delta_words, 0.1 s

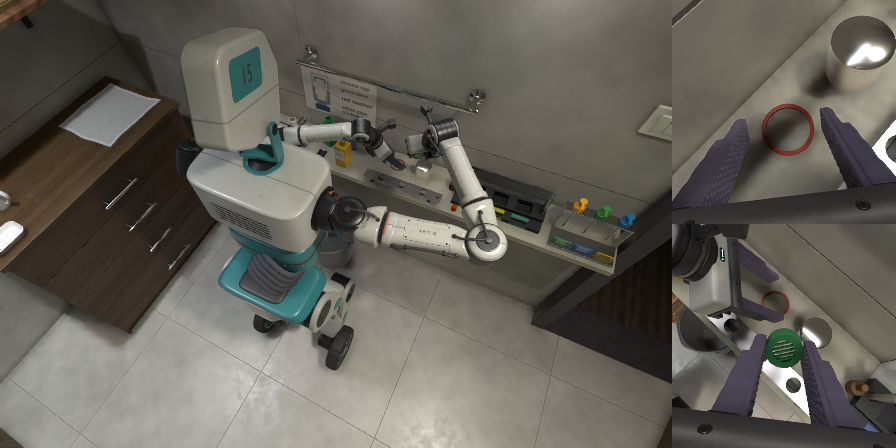R 207 906 823, -8 85 52, 99 0 14, 36. L 163 1079 951, 52 82 22, 38 0 -93, 73. Base. Camera 1111, -5 85 53, 100 6 0

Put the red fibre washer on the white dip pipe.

R right 0 close 5 L right 6 down 12 away 1 tipaway 0 B500500500
